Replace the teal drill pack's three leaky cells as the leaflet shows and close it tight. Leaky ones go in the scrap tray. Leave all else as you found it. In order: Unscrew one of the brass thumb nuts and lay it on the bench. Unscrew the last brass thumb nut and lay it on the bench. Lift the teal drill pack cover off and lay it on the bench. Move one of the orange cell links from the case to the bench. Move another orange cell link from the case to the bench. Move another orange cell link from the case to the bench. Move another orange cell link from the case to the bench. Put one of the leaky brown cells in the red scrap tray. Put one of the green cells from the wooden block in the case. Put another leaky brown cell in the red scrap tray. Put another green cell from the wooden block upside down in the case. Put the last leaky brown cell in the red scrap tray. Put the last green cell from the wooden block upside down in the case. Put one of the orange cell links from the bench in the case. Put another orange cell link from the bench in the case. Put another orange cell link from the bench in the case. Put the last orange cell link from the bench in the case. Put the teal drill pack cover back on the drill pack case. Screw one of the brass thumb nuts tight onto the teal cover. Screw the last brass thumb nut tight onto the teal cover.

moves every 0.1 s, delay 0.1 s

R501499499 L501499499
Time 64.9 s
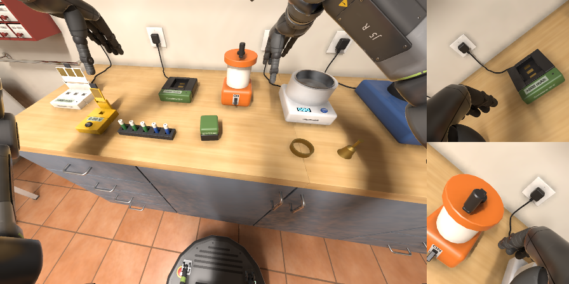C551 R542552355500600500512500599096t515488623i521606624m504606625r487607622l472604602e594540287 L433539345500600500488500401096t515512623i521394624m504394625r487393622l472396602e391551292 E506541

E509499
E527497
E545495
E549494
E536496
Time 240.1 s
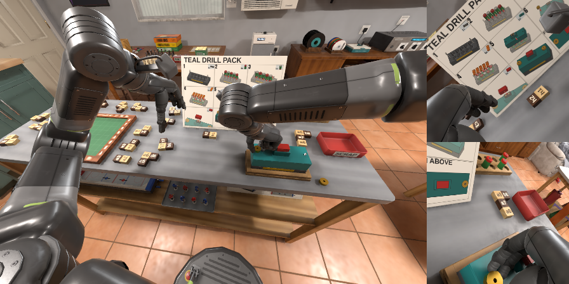C547 R533593324500600500588500547017t515531624i523563625m506563625r490540561l479540555e578522277 L469566335500600499468499405096t515512623i521394624m504394625r487393622l472396602e402569311 E518540

R501499499500448500500
R500499499500448500500r500501498l500501498
R500499499500448500500e545511476
R500499499500447500500t500512496i499496499m500494498r500501498l500501498
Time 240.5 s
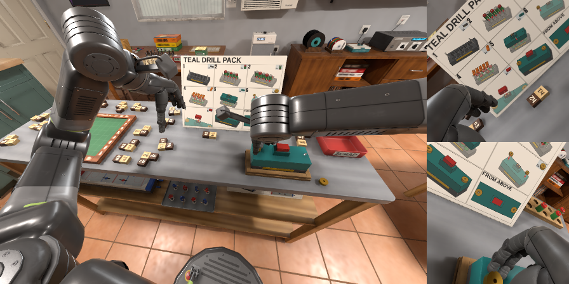C547 R533593324500600500539500592017t515531624i523563625m506563625r490541558l478540553e594524270 L468566335500600499468499405096t515512623i521394624m504394625r487393622l472396602e402569311 E518540

R500499499500447501500t500509497i500497499m500495498
R500499499500448501500t500511497r500501499l500501499e531518480
R500499499501451501500t501512497i500496499m500494498r500501499
R500498499501453500500t501514496i499495499m500493498r500502499
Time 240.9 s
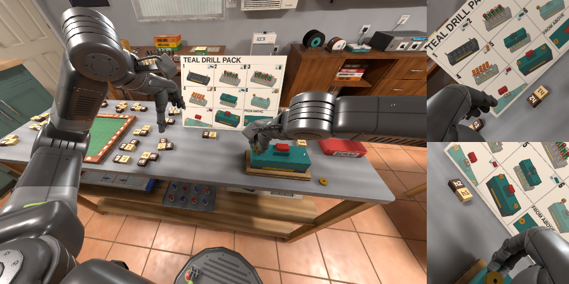C547 R533593324500600499464501593017t515531624i524563625m506563625r490542556l478541551e609531260 L468566335500600499468499405096t515512623i521394624m504394625r487393622l472396602e401568311 E518540

R500499499501456500500t501515495e512522497
R500499499500457500500t502516495i499493498m499491497
R500499499500456500500e499526510
R500499499500453500500
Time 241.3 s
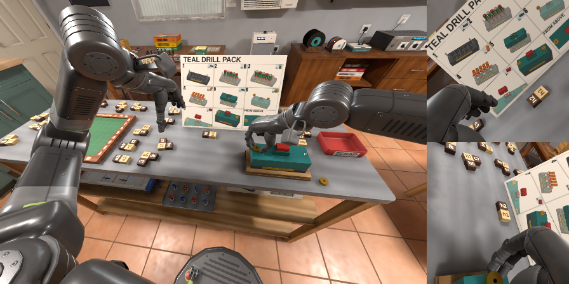C547 R533593324501600500424500565016t515531624i524563625m506563625r490543556l478542551e612537260 L468566335500600499468499405096t515512623i521394624m504394625r487393622l472396602e401568311 E518540

R500499499500450500500
R500500499500447501500e477525527
R499499499500447500500
R499499499500446500500
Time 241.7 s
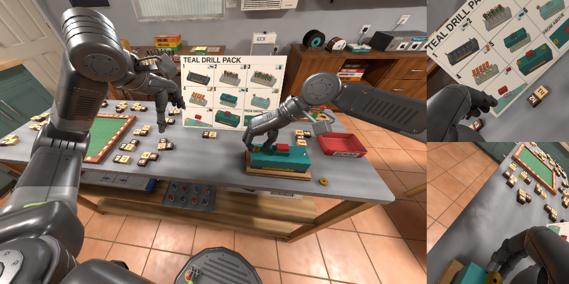C547 R533593324500600500400500508016t515531624i524562625m506562625r490543556l478542551e608548267 L468566335500600499468499405096t515512623i521394624m504394625r487393622l472396602e401568311 E518540

R499499498500447499500e458507530
R500499498500446500500
R500499498500449499500
R500499498500457499500e459497520
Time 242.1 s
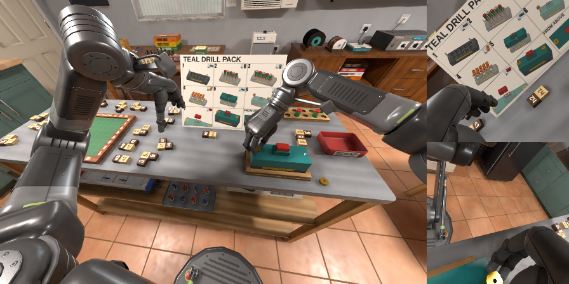C547 R533593324499600500423499436016t515531624i524562625m506562625r490543556l478542551e589551280 L468566334500600499468499405096t515512623i521394624m504394625r487393622l472396602e401568311 E518540

R500499498500468499500
R500498498500482499500
hold
hold
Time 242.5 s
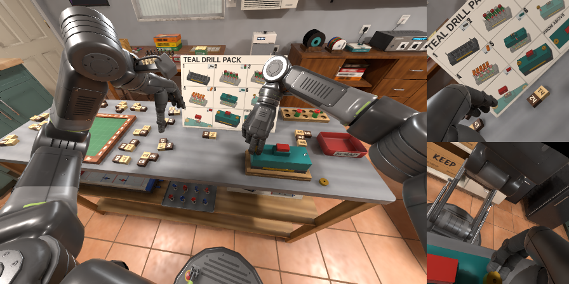C547 R533593324498600500451499413016t516531624i524562625m506561625r490543556l478542551e582551283 L468566334500600499468499405096t515512623i521394624m504394625r487393622l472396602e401568311 E518540

hold
hold
hold
R500497498501500499500t500516495m501494498
R500496498
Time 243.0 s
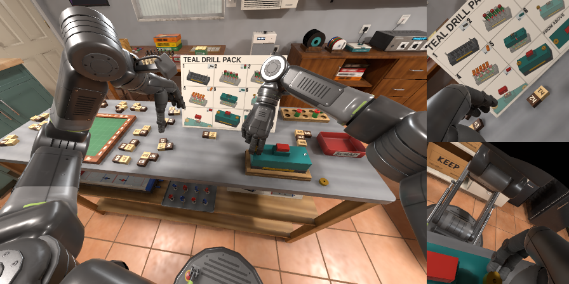C547 R533593324499600499452499412016t516531624i524562625m506561625r490543556l478542551e582550283 L468566334500600499468499405096t515512623i521394624m504394625r487393622l472396602e401568311 E518540

R501495498
R501496498
R501496498t500514496i498494498
R501496498t501515496m499493497
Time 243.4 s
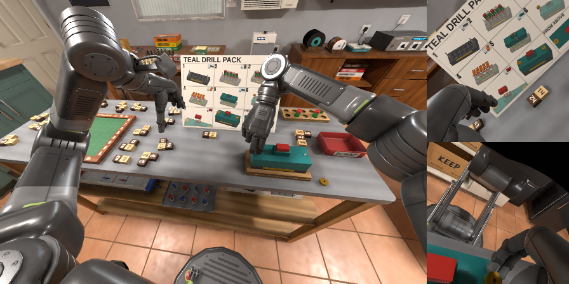C547 R533592324499600500452500412016t515531624i524562625m507562625r490543556l478542551e582550283 L468566334500600499468499405096t515512623i521394624m504394625r487393622l472396602e401568311 E518540

R501495499
R501496499
hold
hold
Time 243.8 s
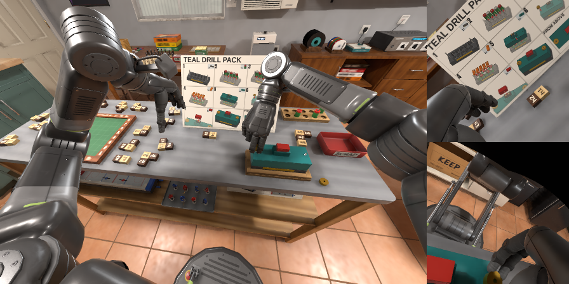C547 R533591324500600500452500412016t515531624i524563625m506562625r490543556l478542551e582549284 L468566334500600499468499405096t515512623i521394624m504394625r487393622l472396602e402568311 E518540

R501491499
R501483499
R501474499500502500500
R503472498500505500500e501484497
R510472498500511500500
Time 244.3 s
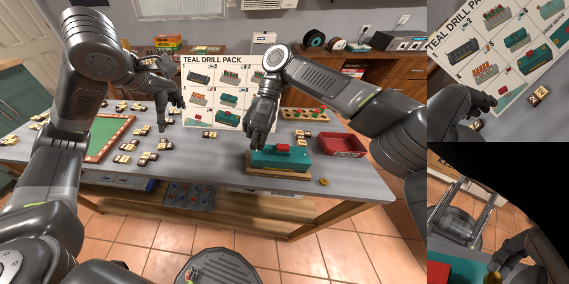C547 R533586324500600500452500412016t515531624i524563625m506562625r490543556l478542551e581547283 L468566334500600499468499405096t515512623i521394624m504394625r487393622l472396602e402568311 E518540

R520476497500518500500
R531483497500526500500
R539490497500531500500
R542496497501535500500e549500470
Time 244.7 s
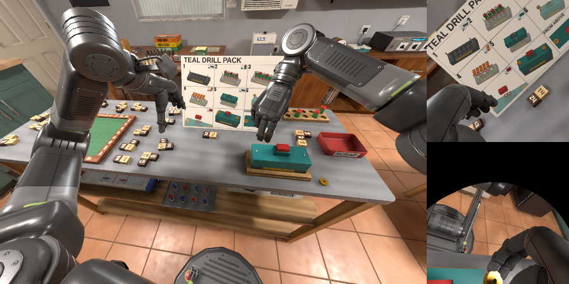C547 R539577324500600500435500424016t515531624i524563625m506562625r490543556l478542551e589543279 L469566335500600499468499405096t515512623i521394624m504394625r487393622l472396602e402569311 E518540

R541500496501537500500e549502466
R539503496500538500500e546503463
R538506496500538500500e541503463
R537508497500538500500t501515495i499493498m500492496e538503460
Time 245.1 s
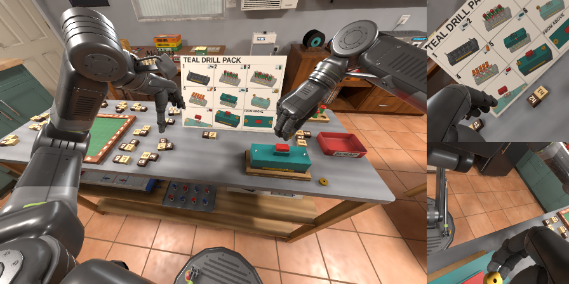C547 R554577323500600501407501463016t515531624i524563625m506562625r490543556l478542551e606543267 L468566334500600499468499405096t515512623i521394624m504394625r487393622l472396602e401568311 E518540

R535509497501538500500e534503460
R534511497501538501500e531505459
R534512497501538501500e527504460
R533515497500537500500e523504461
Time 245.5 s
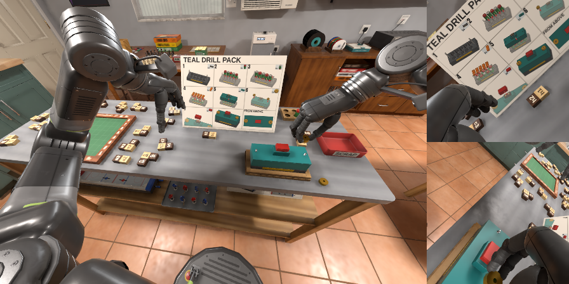C547 R567581322501600501401501512016t515532624i524563625m506562625r490543556l478542551e620545252 L468566335500600499468499405096t515512623i521394624m504394625r487393622l472396602e401569311 E518540

R533518497500538500500e520505462
R532521498500538500500e517504463
R531523498501538500500
R528528498501536500500
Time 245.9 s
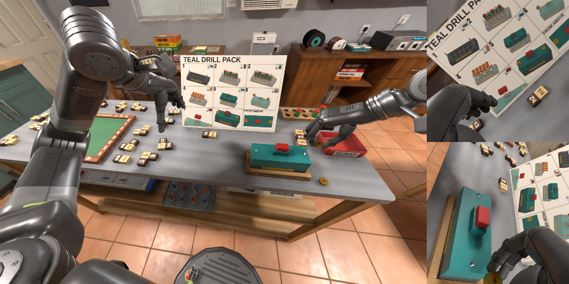C547 R581589321501600500422500562016t515532624i524563625m506562625r490543556l478542551e628546234 L468566335500600499468499405096t515512623i521394624m504394625r487393622l472396602e401568311 E518540

R524532498501535500500
R518534498500530500500
R511532498500524500500
R504527499500515500500
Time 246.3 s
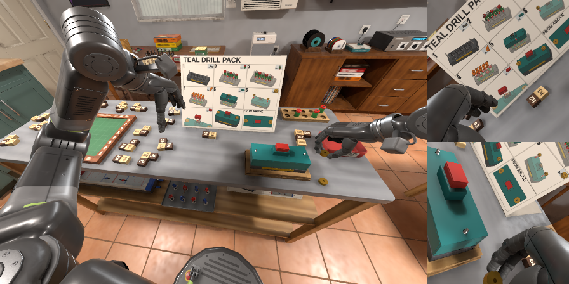C547 R590601321501600500455500589016t515532624i524563625m506562625r490543556l478542551e631549227 L468566335500600499468499405096t515512623i521394624m504394625r487393622l472396602e401569311 E518540

R501522499e500504501
R500517499e500503501
R500514499e500502501
R500509499
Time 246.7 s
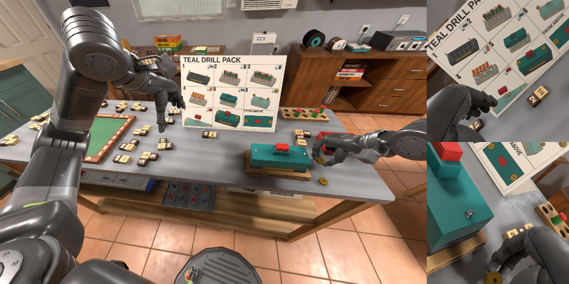C547 R591610320501600500464500593016t515532624i524563625m506562625r490543556l478542551e631551227 L468566335500600499468499405096t515512623i521394624m504394625r487393622l472396602e401568311 E518540

hold
hold
Ri498492498
hold
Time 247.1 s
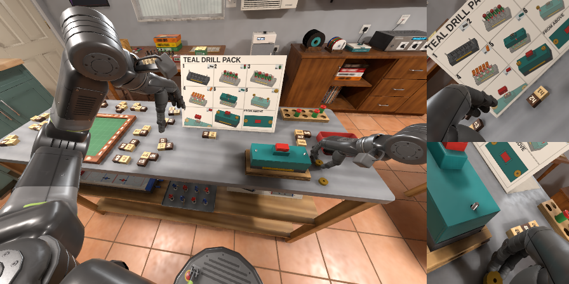C547 R591611320501600500463500593016t515532624i524563625m506562625r490543556l478542551e631551227 L468566335500600499468499405096t515512623i521394624m504394625r487393622l472396602e401568311 E518540

hold
hold
R499498500
hold
hold
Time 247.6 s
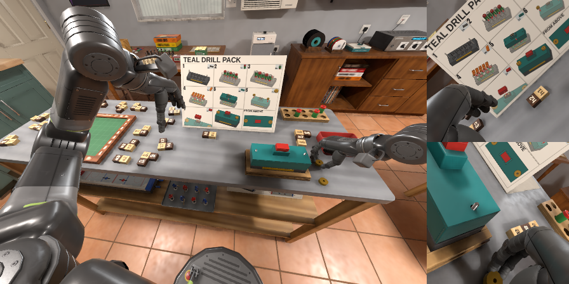C547 R591611320501600500463500593016t515531624i524562625m506562625r490543556l478542551e631551228 L468566335500600499468499405096t515512623i521394624m504394625r487393622l472396602e401568311 E518540

hold
Rt501511497i499494498m500494498
Rt500504499i500498499m500498499
Rt500499500i500501500m500501500
Rt500499500m500501500
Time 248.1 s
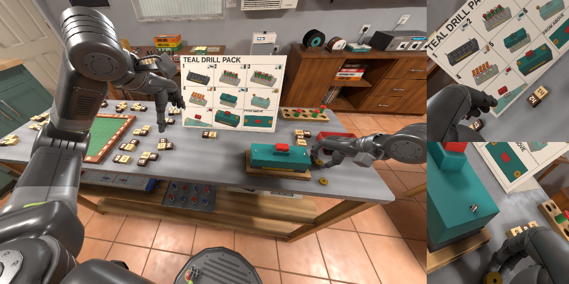C547 R590611321501600500463500593017t515531624i524563625m506562625r490543556l478542551e631551228 L468566335500600499468499405096t515512623i521394624m504394625r487393622l472396602e401568311 E518540

Rt500498500i500502500m500502500
Rt500498500i500503500m500502500
Rt500495500i500506500m500506500r500499501l500499501
Rt500494500i500507500m500507500r500499502
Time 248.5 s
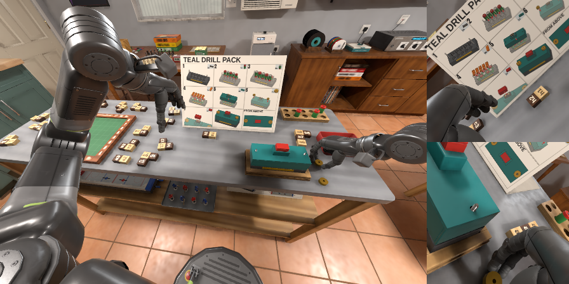C547 R590611321501600500463500593023t515528624i524566625m506565625r490543556l478542551e631551228 L468566335500600499468499405096t515512623i521394624m504394625r487393622l472396602e401568311 E518540

Rr500498506l501498505
Ri500502500r500499504l501499504
Rt501498500r500499506
Rr500499505l500500502
